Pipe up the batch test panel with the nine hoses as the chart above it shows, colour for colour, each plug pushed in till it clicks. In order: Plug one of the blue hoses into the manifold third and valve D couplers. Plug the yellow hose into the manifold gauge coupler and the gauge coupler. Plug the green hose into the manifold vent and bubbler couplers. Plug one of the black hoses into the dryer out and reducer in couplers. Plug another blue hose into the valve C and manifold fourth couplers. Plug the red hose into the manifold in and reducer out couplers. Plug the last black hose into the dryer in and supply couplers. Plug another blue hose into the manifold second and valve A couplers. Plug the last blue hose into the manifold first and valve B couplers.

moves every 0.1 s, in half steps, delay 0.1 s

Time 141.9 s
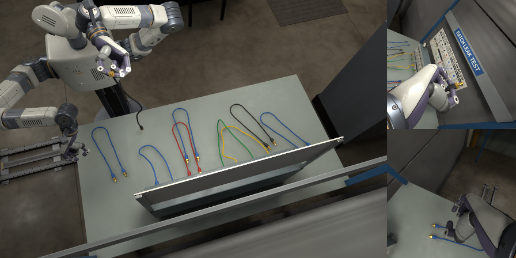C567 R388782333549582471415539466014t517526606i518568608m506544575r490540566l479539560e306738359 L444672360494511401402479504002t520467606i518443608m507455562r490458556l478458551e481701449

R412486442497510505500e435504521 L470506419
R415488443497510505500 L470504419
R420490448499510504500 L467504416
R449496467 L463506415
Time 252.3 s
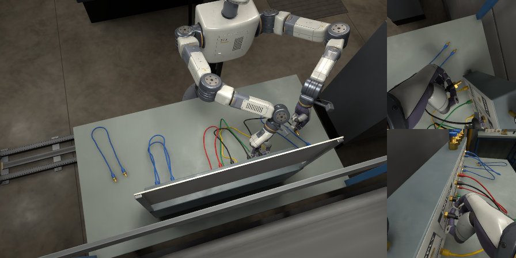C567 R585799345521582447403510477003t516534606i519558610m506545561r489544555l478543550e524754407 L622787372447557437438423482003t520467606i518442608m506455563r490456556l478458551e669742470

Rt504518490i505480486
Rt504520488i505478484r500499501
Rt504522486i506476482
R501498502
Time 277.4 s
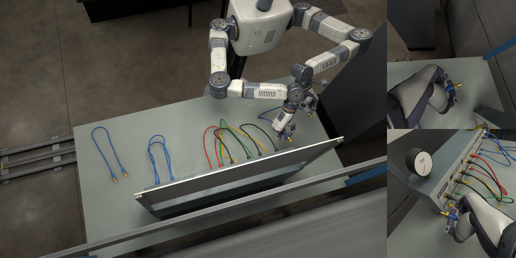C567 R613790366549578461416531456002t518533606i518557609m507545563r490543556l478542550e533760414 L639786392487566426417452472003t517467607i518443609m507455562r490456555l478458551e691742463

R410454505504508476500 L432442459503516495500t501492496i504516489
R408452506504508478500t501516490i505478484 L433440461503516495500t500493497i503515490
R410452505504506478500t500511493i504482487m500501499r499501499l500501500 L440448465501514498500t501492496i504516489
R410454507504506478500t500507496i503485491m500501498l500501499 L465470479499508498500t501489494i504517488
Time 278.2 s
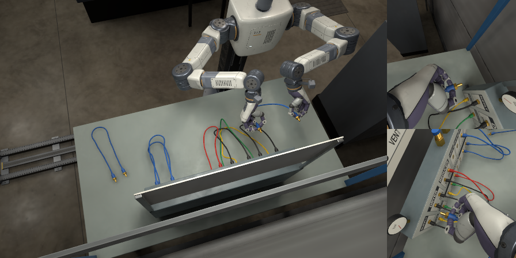C567 R578770368567561458426557465004t518533607i519557610m507546561r489543555l478543550e497761425 L619770381479569430411457484003t517468607i519444608m507455562r490456555l478458551e672734457

hold
Lm500500501
hold
hold
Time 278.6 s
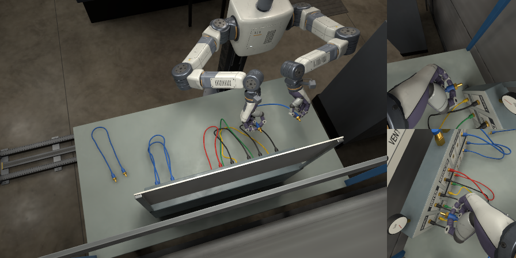C567 R579770368568561458426558465004t518533607i519557610m507546562r489543555l478542550e497761425 L620770380479568430411457484004t518468607i519443608m507455562r490456555l478458550e672734457

L500498500
R499500498
hold
hold
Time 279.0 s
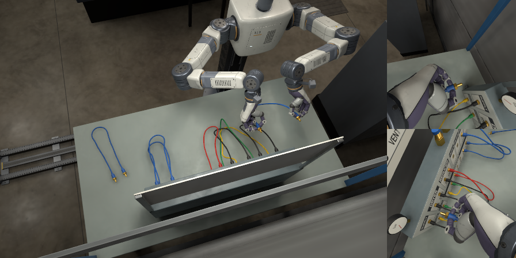C567 R579771368568561458426558465004t518533607i519557610m507546562r489543555l478542550e497761425 L620770380479568430411457484004t518468607i519443608m507455563r490456555l478458550e672734457

hold
B500498500
B500493500
L498500501 B500485500
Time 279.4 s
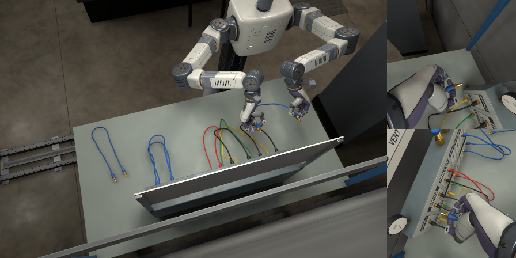C567 R578770368567561458426558465004t518533607i519557610m507546562r489543555l478542550e496761425 L619770380479568430411456484004t518468607i519443608m507455563r490456555l478458550e671734457

B500476500
B500468500
B500460499
B500454499
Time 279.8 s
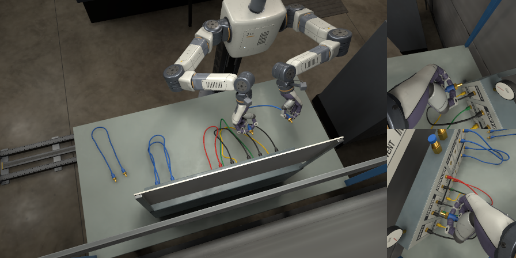C567 R567770365567561458426558465004t518533607i519557610m507546562r489543555l478542550e487761423 L608770377479568430411456484004t518468607i519443608m507455563r490456555l478458550e662734455

B500449500
B500444500
B500439500
B500436499
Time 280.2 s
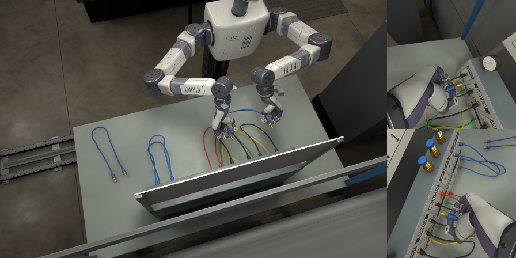C567 R545770358567561458426558465004t518533607i519557610m507546562r489543555l478542550e465761416 L586770371479568430411456484004t518468607i519443608m507455563r490456555l478458550e640734448

B500433499
B500432500
B501430500
B501431499
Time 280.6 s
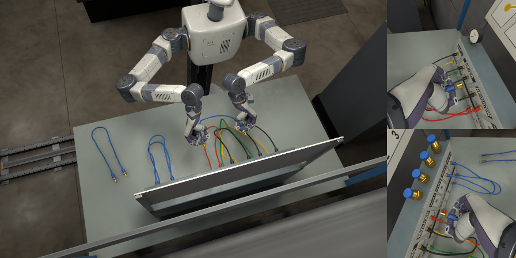C567 R515770350567561458426558465004t518533607i519557610m507546562r489543555l478542550e437761408 L556770362479568430411457484004t518468607i519443608m507455563r490456555l478458550e612734440

B500432499
R501500502 B500434500
B500437500
B500442500
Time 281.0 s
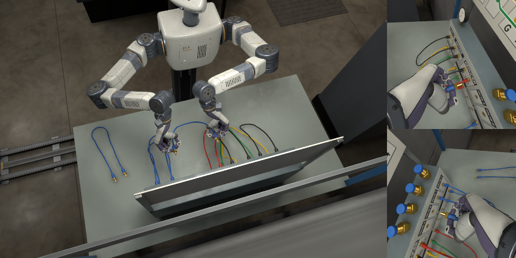C567 R486771341567561458426558466004t518533607i519557610m507546562r489543555l478542550e408761400 L527770354479568430411457484004t518468607i519443608m507455563r490456555l478458550e583734431

Rt500506496i503485489r500500501l500499501 B500446499
B501451499
B501458500
B500465500
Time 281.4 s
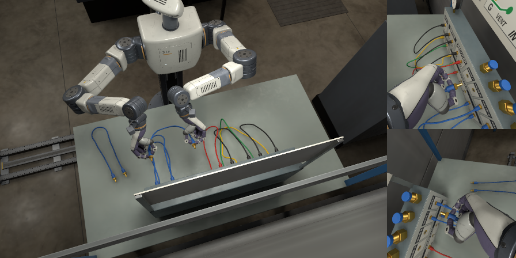C567 R463771334567561458426558466004t518532607i518557609m507546562r490543556l478542551e384761393 L505770347479569430411457484004t518468607i519443608m507455563r490456555l478458550e560734424

B500472500
B500480500
B500488500
hold
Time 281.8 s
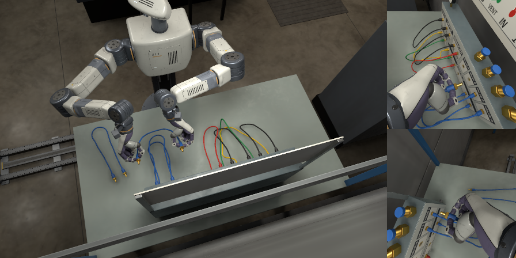C567 R453771331567561458426558466004t518532607i518557609m507546562r490543556l478542551e372761390 L494770344479569430411457484004t518468607i519443608m507455563r490456555l478458550e547734420

hold
hold
hold
hold
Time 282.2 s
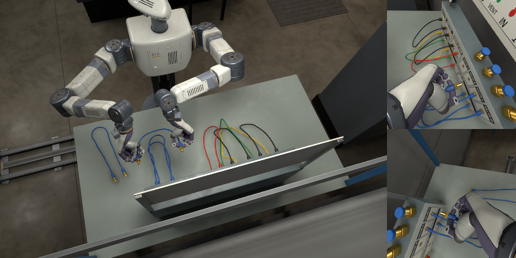C567 R453770332567561458426558466004t518532607i518557609m507546562r490543556l478542551e371761389 L494770344479568430411456484004t518468607i519443608m507455563r490456555l478458550e546734420

hold
hold
R504536491509500495500 L504542491506500500500
R507574481518498489500 L505584482513498501500
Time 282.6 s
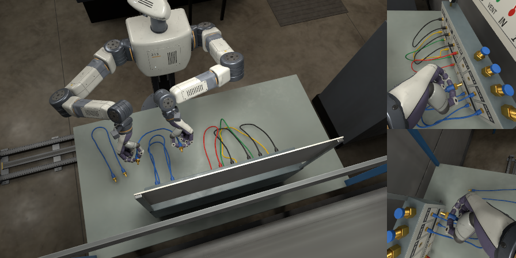C567 R453771331568561458426558466004t518532607i518557609m507546562r490543556l478542551e371761389 L494770344479569430411457484004t518468607i519443608m507455563r490456555l478458550e546734420

R507594473523498485500t500507496i504484489 L505606474515498500500
R504592472523498485500 L504606472515498500500
R506584477519498488500 L506604477515498500500t501492495i503513492l500500501
R506576484518498489500t500509495i504483488 L505600480515498500500t501491494i503514491
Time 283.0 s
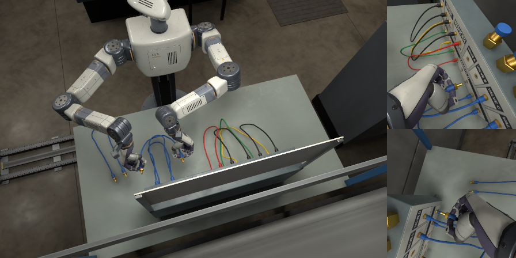C567 R454790326574560469433570476004t518532607i518556609m507546562r490543556l478542551e370769389 L495793338480576438412459478004t518468607i519443608m507455563r490456555l478458550e544744415

R505560488514498490500t499507496i503484489 L507600479515498500500
R503544489510498493500 L505602476515498500500t501492495i503514492
R500522494 L506596471515498500500t500491495i503514491e473566487
R501506498502500499500t500506496i502485490 L508586469513500501500t501488493i504516489e468582484
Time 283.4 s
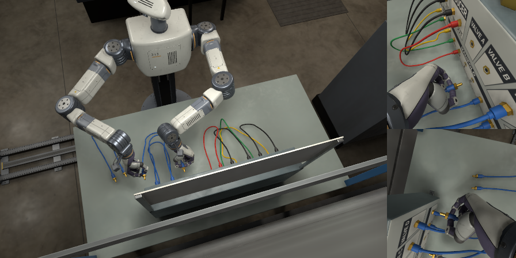C567 R456801324578557475438576481004t517532607i519556609m507546562r490543556l478542551e371775389 L496812335481582445412461473004t518468607i518443608m507455563r490456555l478458551e539756411

Rt501506496 L511560466t501486492i504518488e472570489
Re502504499 L513532465t502484491i505520486e472540496
L508510477500500500500t502482489i505521484
L502500491i505521485
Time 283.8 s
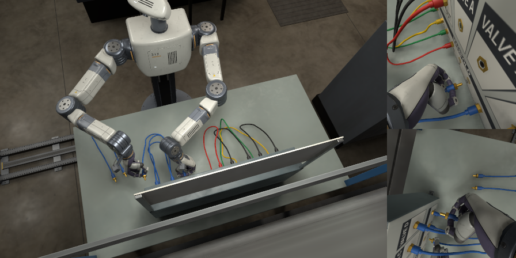C567 R456802324578558476438576482004t517532607i519556609m507546562r490543556l478542551e371776389 L499826327481585451412463471003t518468607i518444608m507455563r490456555l478458551e533769409

Lt501485491i504519487
Lt501490494i504515490m500500499l500500499
R500500500 Lt501493496i503513492
hold
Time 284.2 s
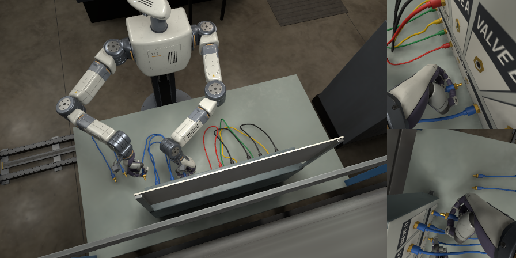C567 R456802324578558476438576482004t517532607i519556609m507546562r490543556l478542551e371776389 L498826326481585451412463471003t518467607i518443609m507455562r490456555l478458550e532770409

Ll501500500
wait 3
R502500499 L502500499
R502498501
R502498501 L502500499
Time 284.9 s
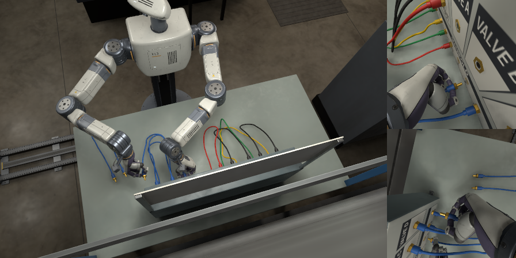C567 R456802324578557476438576482004t517532607i519556609m507546562r490543556l478542551e371776389 L499826326481585451412463471004t518468607i518443609m507455562r490456555l478458550e532769409

hold
hold
hold
L501500498
L505498494498502501500
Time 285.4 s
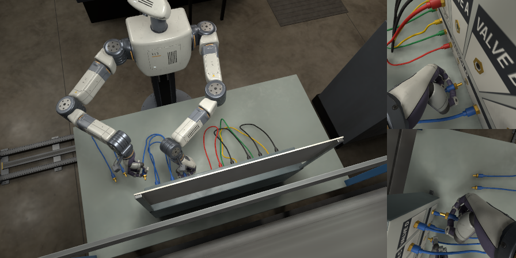C567 R456802324578557476438576482004t517532607i519556609m507546562r490543556l478542551e371776389 L499826326481585451412463471004t518468607i518443609m507455562r490456555l478458550e532769409

L506498492498504499500
L505496490
L503498489498502501500t499492495m500500501
L503498489
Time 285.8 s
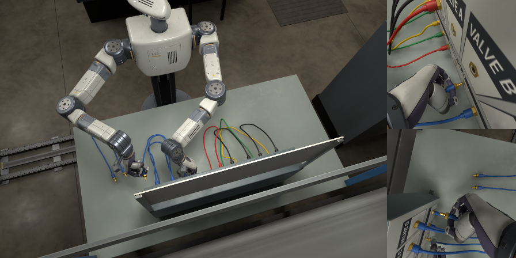C567 R456802324578558476438576482004t517532607i519556609m507546562r490543556l478542551e372776389 L500825324480584450411463473004t518468607i518443609m507455562r490456555l478458550e532769409

L505500490
L504500491
L503498489
L504498491
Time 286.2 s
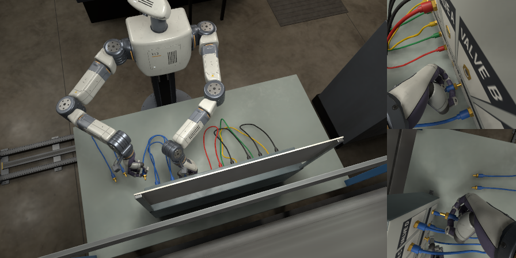C567 R456802324578557476438576482004t517532607i519556609m507546562r490543556l478542551e372776389 L501825322479584450411462473003t517467607i518443609m507455563r490456555l478458550e531770409

Rt502507496 Lt501491495i503515491
Lt502488493i504517489l500501501
Lt502486492i504519487
Lt503483490i505521485
